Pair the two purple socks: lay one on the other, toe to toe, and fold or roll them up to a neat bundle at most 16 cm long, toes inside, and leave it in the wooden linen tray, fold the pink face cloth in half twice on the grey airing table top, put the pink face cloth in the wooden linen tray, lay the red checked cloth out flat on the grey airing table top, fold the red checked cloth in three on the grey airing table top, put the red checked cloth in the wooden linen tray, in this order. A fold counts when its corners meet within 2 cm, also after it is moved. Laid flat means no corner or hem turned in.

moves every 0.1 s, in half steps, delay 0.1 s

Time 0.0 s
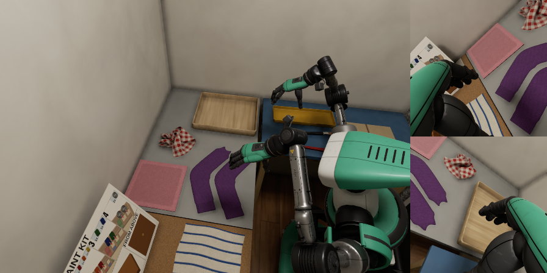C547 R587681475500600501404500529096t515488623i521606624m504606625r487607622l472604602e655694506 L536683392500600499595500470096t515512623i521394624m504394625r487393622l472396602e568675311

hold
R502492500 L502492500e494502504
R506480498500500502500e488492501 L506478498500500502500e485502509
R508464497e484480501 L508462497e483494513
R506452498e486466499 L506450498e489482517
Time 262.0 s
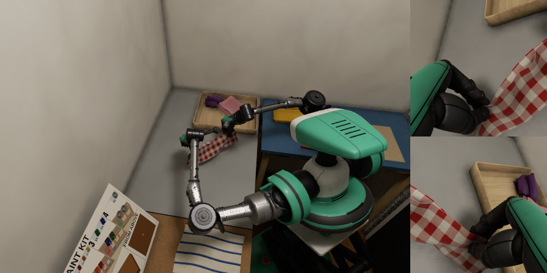C547 R525736481503600495441506580000t515540624i525550625m507552627r490543556l478542551e621692489 L482738455503600493535493407000t515463624i521449626m507451626r490457556l478458551e495706354

R478498475500492500500 L485498465500494500500 B500500484
R480498475500494500500 L486498467500494500500 B501500484
R478498477500494500500 L484500469500494500500 B501500485
R480500479500494500500 L486500471500494500500 B501500486
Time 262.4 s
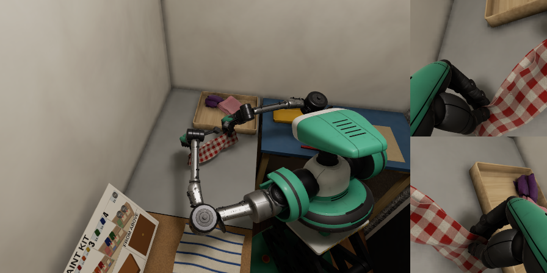C547 R525735481504600495440506580000t515540624i525550625m507552627r490543556l478542551e622692486 L483737456503600494536493407000t515463624i521449626m507451626r490457556l478458551e495708354

R483500481500496502500 L488498471500496500500 B500500487
R484498479500496502500 L488498473500496500500 B500499488
R487500481500496500500 L488500477500496500500 B500499489
R487500483500496500500 L490498479500496500500 B501500489
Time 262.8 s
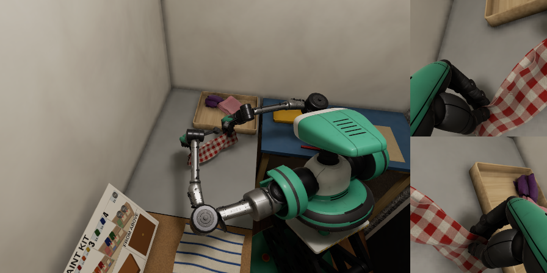C547 R526735481503600495440506580000t515540624i525550625m507552627r490543556l478542551e622692484 L483738455503600494536493407000t515463624i521449626m507451626r490457556l478458551e496709354

R487500487500496500500 L491500481500496500500 B501500490
R487498487500496500500 L491500481500496500500 B501500491
R489498487500496500500 L493500482 B500500493
R491498489 L495498484500498500500 B500500493
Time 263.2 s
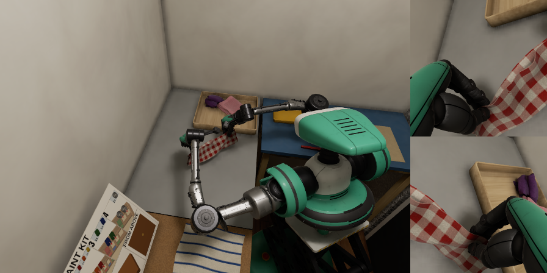C547 R525735481504600495440506580000t515540624i525550625m507552627r490543556l478542551e623693483 L482738456503600494536493407000t515463624i521449626m507451626r490457556l478458551e497710355

R493500490500498500500 L495498488 B500500494
R493500492 L495498490500498500500 B500500495
R494500494500498500500 L495500492 B500500496
L497500492500498500500 B500500497
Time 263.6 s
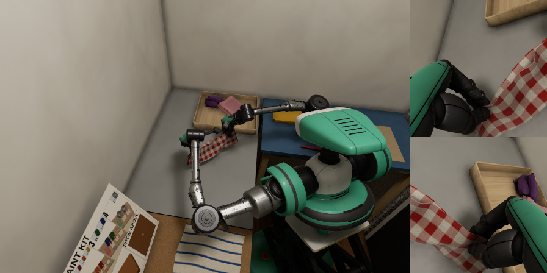C547 R525736481504600495441506580000t515540624i525550625m507552627r490543556l478542551e623693481 L482738455503600494535493407000t515463624i521449626m507451626r490457556l478458551e497710355

R500498498
R500498498 L500498498 B500500499
hold
hold
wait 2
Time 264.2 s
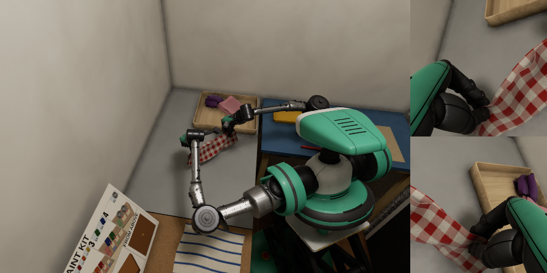C547 R525735481504600495441506580000t515540624i525550625m507552627r490543556l478542551e623693481 L483737455503600494536493407000t515463624i521449626m507451626r490457556l478458551e497710355

R502500500500502500500 L502500504500502500500
R513502507500510500500 L510502523500510500500
R525504516498518500500 L517504545498518500500
R536504522498526500500 L525504564498526498500
R542506525496530498500 L527506576498530498500
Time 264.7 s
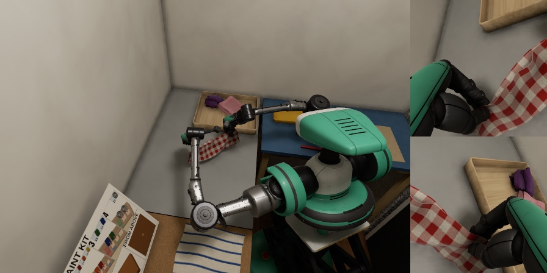C547 R529736483503600494449507585000t515540624i525550625m507552627r490543556l478542551e625693483 L485738462502600493527492404000t515463624i521449626m507451626r490457556l478458551e494709363

R544506527496532498500 L530506578498532500500
R544508525496532498500 L530506580498534500500
R544508525498532498500e519494511 L530506580498534500500
R544508527498534498500 L530506580498532500500
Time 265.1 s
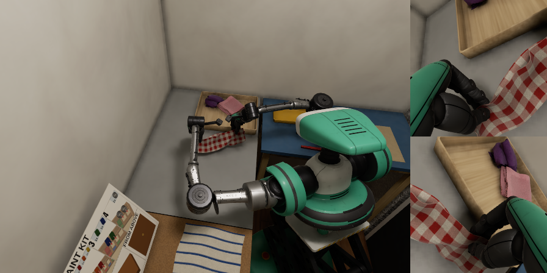C547 R537737488502600491468509594000t515540624i525550625m507551626r490543556l478542551e629693486 L490740477501600490505490401000t515463624i521449626m507451626r490457556l478458551e492707376

R542506527496532500500 L530504580498532500500
R538508531496530500500 L528506582498532500500
R529506538496526498500 L524506581496526500500e516486589
R519506547494520498500 L518504579496518500500e522486589
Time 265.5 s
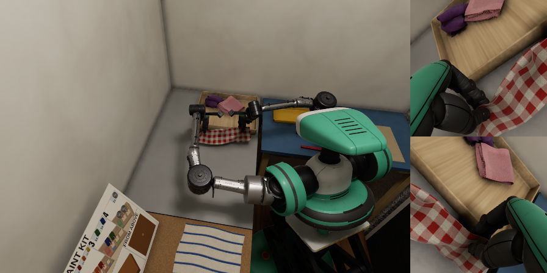C547 R546739494499599488491512599000t515540624i525551625m507551626r490543556l478542551e634693488 L497741495499599487481488403000t515463624i521449626m507451626r490457556l478458551e492706396

R514508551494512500500 L513506575496512502500
R512514557494508500500 L513512569496508502500
R510516559496504500500 L511514565496504502500
R510520559496502500500e508508505 L510520561496500500500
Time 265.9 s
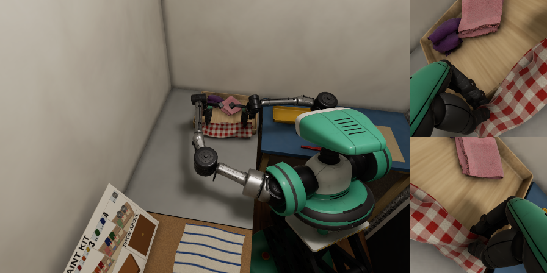C547 R550742507498599483503517599000t515540624i525551625m507551626r490543556l478542551e636697491 L500744513497599483470483406000t515463624i521449626m507451626r490457556l478458551e500704419

R510522557 L510522557498500500500
R510524555 L510522555
R510526549 L510526551
R509526547 L507526548
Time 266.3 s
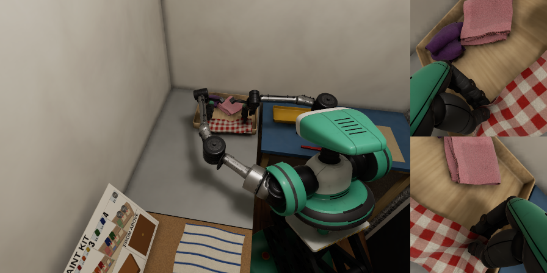C547 R551746518498598482503519598000t515540624i525551625m507551626r490543556l478542551e637698491 L502748524497598481470481407000t515463624i521449626m507451626r490457556l478458551e508705430

R509526543504498500500 L507524544504500502500
R509524539506500500500 L507522540506500500500
R506520532506500500500 L504520534508500499500
R506518524506500500500 L504518526508500499500
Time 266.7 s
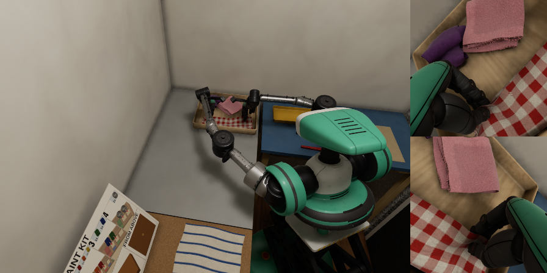C547 R553752528498599484503516599000t515540624i525551625m507551626r490543556l478542551e638702492 L504754534497598483470483406000t515463624i521449626m507451626r490457556l478458551e517707440

R503510514506500500500 L501512514
hold
hold
hold
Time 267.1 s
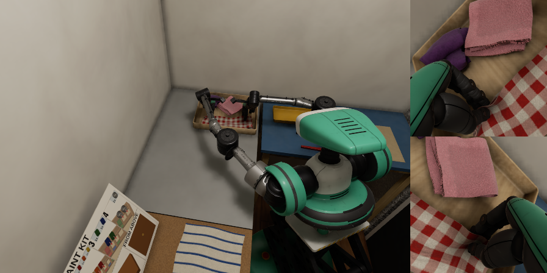C547 R554755531498599487502513599000t515540624i525551625m507551626r490543556l478542551e638703492 L504757538498599486470486406000t515463624i521449626m507451626r490457556l478458551e522708444

hold
hold
R502498502t504530485i495487493m498484490r500500501 L500496502t504469486i498515493m498515491
R502496506t502514494i497497498m499496495r500499504l501498502 L502494504t502483493i501504497m499503495r500500503l501501503
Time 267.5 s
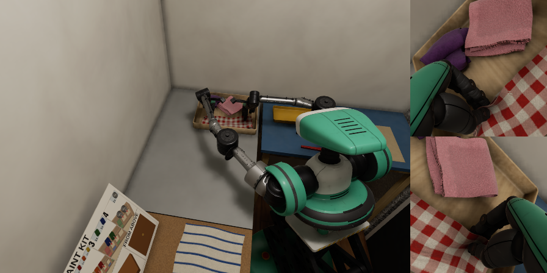C547 R554755531498599487502513599000t515540624i525551625m507551626r490543556l478542551e638703492 L504757538498599486470486406000t515463624i521449626m507451626r490457556l478458551e521708443

R502494506t500496499i500511501m500508498r500498509l501498505 L502492506t500501499i503490500m500489499r500504506l501502507
R500494506t500489500i501513500m500513499r500499506l501498508 L500494506t500508500i502491499m500485499r500502505l500502505
R500494506t500486501i501511499m500512500l500499506 L502494506t499511501i501488500m500487500r500502506
R500494506m500508501r500500502 L502494506i500493500m500493500r500500504l500500502
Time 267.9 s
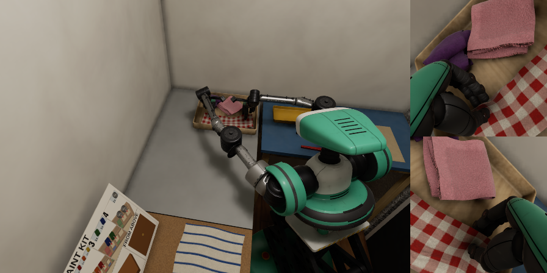C547 R554754533498599487503513599011t515535623i523562626m506561625r490541563l479539557e638703492 L504756539498599486470486406011t515466624i523441625m506439625r490459562l478460557e525707446

R502494506t500496500i500501500m500502500r500499503 L502496504t500503500m500499500r500501503
R502490504m500499500r500500502l500500501 L502492502r500500502
R500472502506500502500t500501500r500500501 L498472502506500500500i500501500l501500501e471490482
R500450498512500501500 L498448500512500497500e435486459
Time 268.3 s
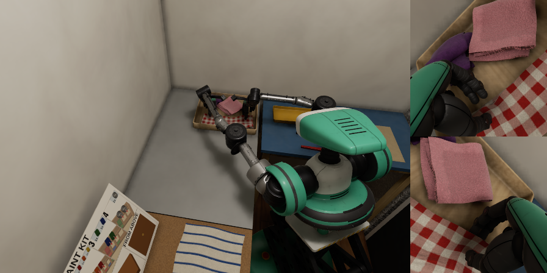C547 R555752534498599487502513599021t515529624i524565625m506565625r490541566l479539559e638703492 L505754540498599487470487406020t515471624i524435625m506436625r490460566l478460558e531706449

R501432490516500499500e506460496 L495432488516500495500e424482445
R501424482516500499500e506454494 L494424478516500493500l500500501e430480441
R502424466512500499500 L487424459512500495500e431478433
R503434452 L482436441506500498500e435482428
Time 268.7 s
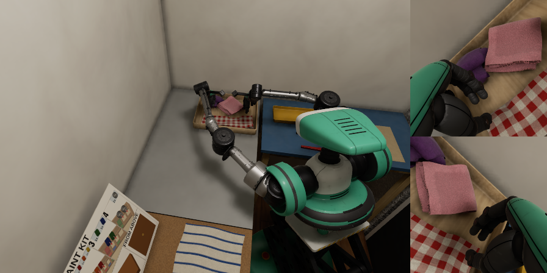C547 R555737532498600499502501600020t515529624i524564625m506564625r490541566l479539560e639695491 L503739538501600498469498405020t515471624i524436625m506436625r490460566l479461559e516702439

R500436444 L479438433
R502444442500500500500 L479444431
R502450446 L480450437
R503458454 L482458445
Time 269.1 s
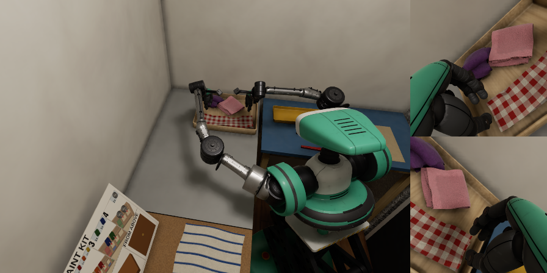C547 R555725520498600500502500600020t515529624i524564625m506564625r490541566l479539560e641688490 L499726524501600500470500405020t515471624i524436625m506436625r490460566l478461560e504699424

R501466464 L487466457
R500474472 L490474467
R499484484 L495484482
hold
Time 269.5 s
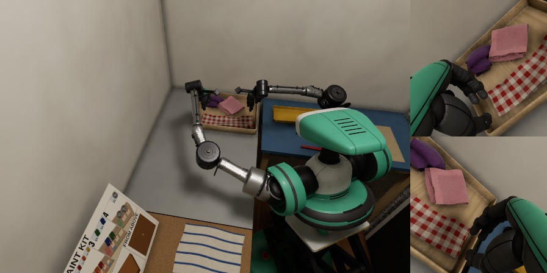C547 R555718512498600500502500600020t515529624i524564625m506564625r490541566l479539560e640684488 L496720515502600500470500405020t515471624i524436625m506436625r490460566l478461560e499697415

hold
R502500502
R502502504
R505518518494498500500
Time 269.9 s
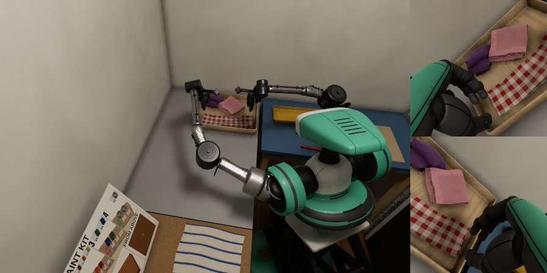C547 R555718512498600500502500600020t515529624i524564625m506564625r490541566l479539560e640684488 L496720515502600499470500405020t515471624i524436625m506436625r490460566l478461560e500697415

R509538535486496499500
R512554553480494499500
R512564561478494498500e507534514
R515568563476494498500
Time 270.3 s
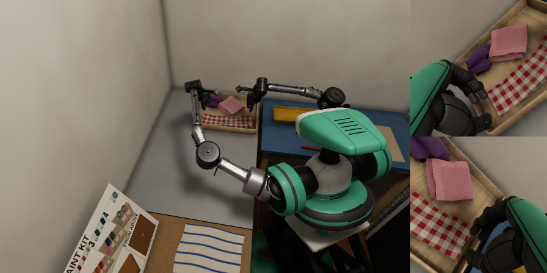C547 R557727521499599488499512599020t515529624i524564625m506564625r490541566l479539560e642689491 L496720515502600499470500405020t515471624i524436625m506436625r490460566l478461560e500697415

R514568561478494500500
R514568551486496499500
R511562539494498498500
R506550526498498500500
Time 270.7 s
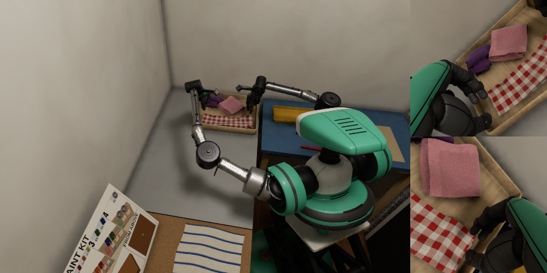C547 R560741532501597474496526597020t515529624i524564625m506564625r490541566l479539560e642697493 L496720515502600499470500405020t515471624i524436625m506436625r490460566l478461560e500697415

R505538516
R505520508
R502506502
hold
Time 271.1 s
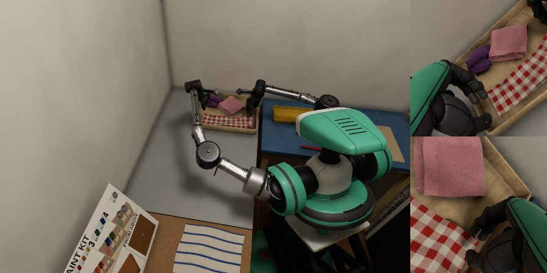C547 R561748536501596474495526596020t515529624i524564625m506564625r490541566l479539560e642702494 L496720515502600499470500405020t515471624i524436625m506436625r490460566l478461560e500697415

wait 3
R500496500
hold
R500498498
hold
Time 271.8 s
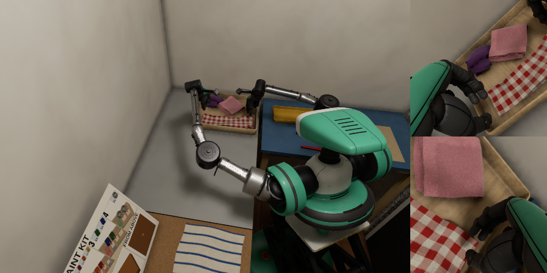C547 R561748536501597474495526596020t515529624i524564625m506564625r490541566l479539560e642702494 L496720515502600499470500405020t515471624i524436625m506436625r490460566l478461560e500697415

hold
R500510498500504500500
R500520498500508500500
R500524496500510500500
